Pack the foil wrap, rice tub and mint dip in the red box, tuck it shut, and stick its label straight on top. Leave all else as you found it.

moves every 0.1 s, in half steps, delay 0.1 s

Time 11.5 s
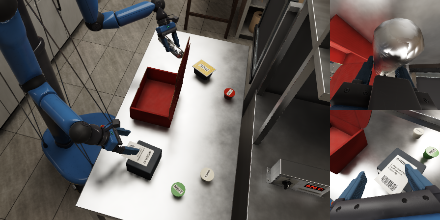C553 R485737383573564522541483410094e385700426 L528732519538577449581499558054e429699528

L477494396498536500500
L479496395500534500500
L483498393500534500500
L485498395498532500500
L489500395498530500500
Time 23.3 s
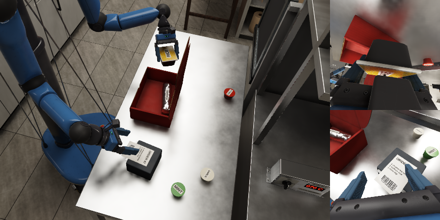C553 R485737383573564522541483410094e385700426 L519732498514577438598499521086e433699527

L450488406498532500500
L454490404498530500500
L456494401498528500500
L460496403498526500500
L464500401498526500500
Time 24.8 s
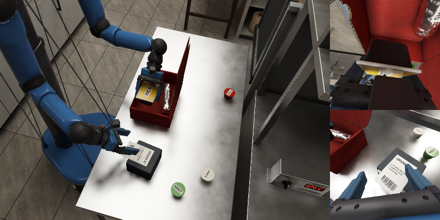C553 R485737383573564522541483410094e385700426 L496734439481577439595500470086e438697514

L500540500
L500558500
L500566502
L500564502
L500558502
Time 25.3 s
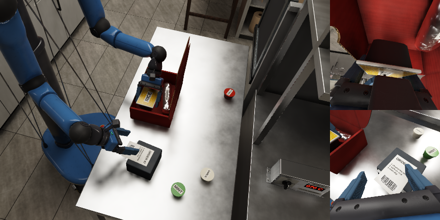C553 R485737383573564522541483410094e385700426 L496747439481577439595500470086e438697514

L500542502
L500528502
L500520500
L500516500
hold
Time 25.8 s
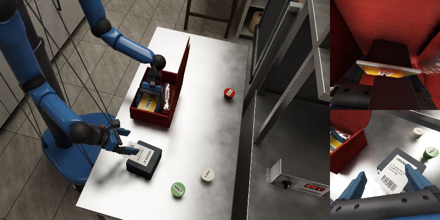C553 R485737383573564522541483410094e385700426 L497758439481577439595500470086e440697513

L498502502
hold
hold
L500498500
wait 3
L500500500500500500510
L500500500500500500507
hold
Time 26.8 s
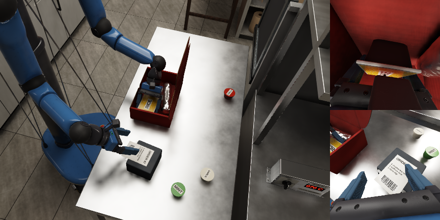C553 R485737383573564522541483410094e385700426 L497759439481577439595500470086e440697513

hold
hold
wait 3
R511496489500504502488 L498478500
R524494478500510504500 L498454502
R537492463503518508500 L500432504499506492500
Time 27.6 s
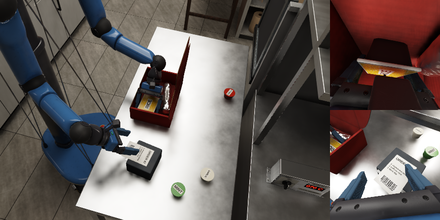C553 R486736382573565521540484410094e386700426 L497757439481577439595500470093e439697513

R546492450503524512500 L503420508497514484500
R551490440503530512500 L508416525491526469500
R553494437505534514500 L516418549488540453500
R553498439505536514500 L522428568489548443500
R553500439505536514500 L525438580491554439500
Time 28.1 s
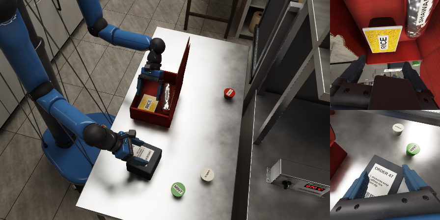C553 R499735368569572506519490402082e397700416 L499736445488577437585475453093e435698517

R551504442507534511500 L525448584493556436500
R553510441507532511500 L527456582493556434500
R555516443507530509500 L527460580495558434500
R556522447507526507500 L527462578497558434500
R554530455505522508500 L529466578497558434500
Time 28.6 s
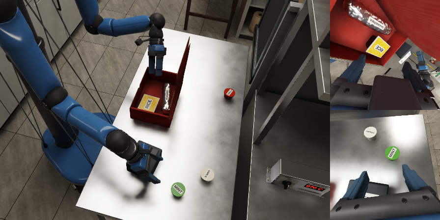C553 R514737352560579491488498401082e414695404 L506721467501575434523436427093e430699523

R553536463504518506500 L529468578496556432500
R548540476502510502500 L530470576496556432500
R541542485 L532472576498554432500
R529536492 L540472575498552432500
R520524494 L546472572500552432500
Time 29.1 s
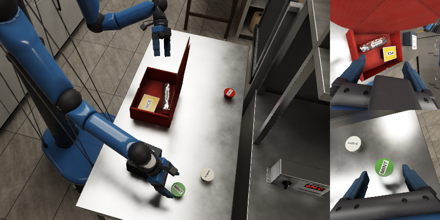C553 R528747343556582486475500403082e430687395 L514712488511568428443445439093e432699526

R510512499500500500500 L561472563500548432500
L572470550500544434500
L567474531502534448500
L549482514501522466500
L526490504500510482500
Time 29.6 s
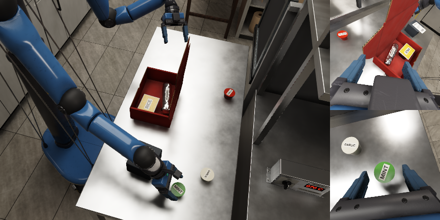C553 R531751342556582486475500403082e433685393 L531705503517559421404493474093e447695532

hold
R498500498
L498500500
R502502500
R514516499
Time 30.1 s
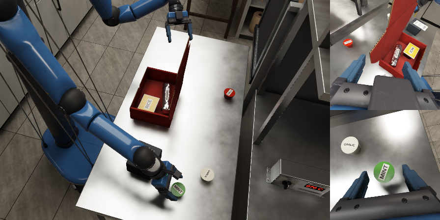C553 R531751342556582486475500403082e433685393 L534703504518558420402501478093e450694533

R524530498
R520536498
R510536499
R504528500
R500518500
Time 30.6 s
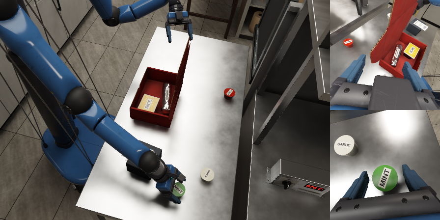C553 R535759342556582486475500403082e441678389 L534704504518558420402501478093e450694533

R498508500
hold
hold
R500500500500500500473
hold
hold
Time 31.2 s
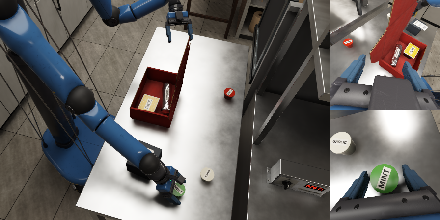C553 R535761342556582486475500403082e443676388 L534704504518558420402501478093e450694533

hold
hold
hold
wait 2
R500474502500496500500
R497448508500492500500
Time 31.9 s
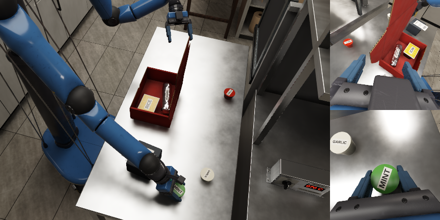C553 R535761342556582486475500403057e443676388 L534703504518558420402501478093e450694533

R486436525500484500500
R476430544500478500500
R465432565500472500500
R459440582500466500500
R455452590500464500500
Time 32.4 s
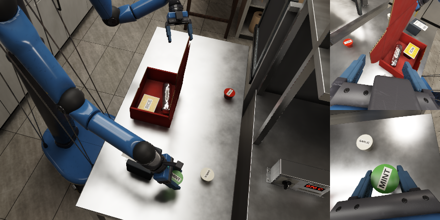C553 R531744351557582495491500400057e430687396 L534703504518558420402501478093e450694533

R454460594502462500500
R454466596502462500500
R454472596500462500500
R456478594500462500500
R462480594502460500500
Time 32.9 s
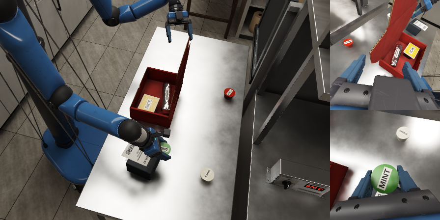C553 R518733376556582514525499403057e416695407 L534703504518558420402501478093e450694533

R466484593502460500500
R468488595502460500500
R470490595502462500500
R474492595500462500500
R476498594500462502500
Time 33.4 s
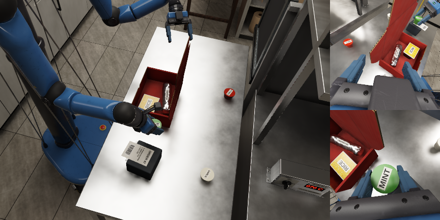C553 R508729402547582533558499419057e409698413 L534703504518558420402501478093e450694533

R478500596502460502500
R482504598502460500500
R484508596502462500500
R486508597500462500500
R488508601500462500500
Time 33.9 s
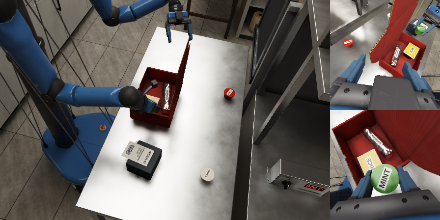C553 R503730428532582548583500445057e408698417 L534703504518558420402501478093e450694533

R491510605502462500500
R493512607502464500500
R497512607500466500500
R501512606500466500500
R503510590502472500500
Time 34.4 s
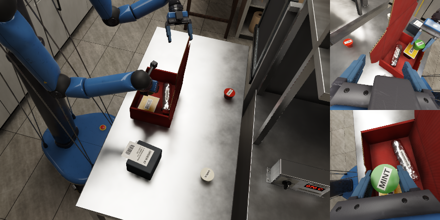C553 R501733457513582556597500477057e414697422 L534703504518558420402501478093e450694533

R503508566502482500500
R503504540500490500500
hold
hold
hold
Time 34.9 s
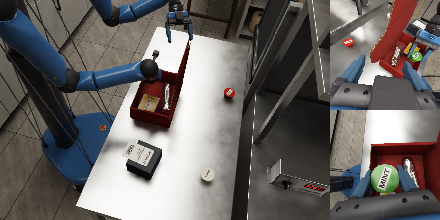C553 R501735473504582557600500493057e420695426 L534704504518558420402501478093e450694533

hold
R500520500
R500542500
R502558498
R502566498
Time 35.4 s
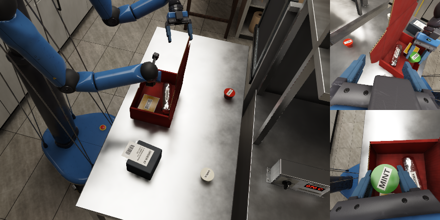C553 R501740473504582557600500493057e420695426 L534704504518558420402501478093e450694533

R502568498
R500560498
R500542498
R500528498
R500522500
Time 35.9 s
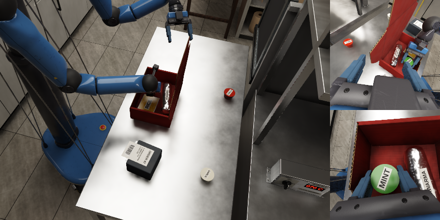C553 R502756472504582557600500493057e421695426 L534703504518558420402501478093e450694533

R500518500
R498510500
hold
hold
hold
